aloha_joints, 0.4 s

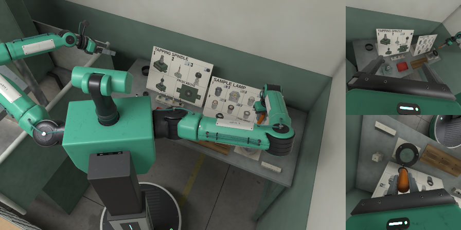R joints 67 118 -88 103 -84 70 161, 242 -728 1085, -1 0 -100, -5 100 0, 25. L joints 126 44 -117 113 135 -28 173, 562 43 1346, 23 -78 -58, -85 -45 27, 110. Torso joints 792. Base. Camera -562 -188 2283, 59 -5 -81, -9 -100 -1
[2.200, 0.776, -2.038, 1.976, 2.352, -0.495, 3.013, 1.00, 1.166, 2.061, -1.531, 1.799, -1.459, 1.230, 2.814, 0.23, 0.792, 0.000, 0.000, 0.000]

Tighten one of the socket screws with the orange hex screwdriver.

[2.200, 0.777, -2.038, 1.977, 2.352, -0.495, 3.013, 1.00, 1.179, 2.066, -1.529, 1.805, -1.469, 1.243, 2.160, 0.00, 0.792, 0.000, 0.000, 0.000]
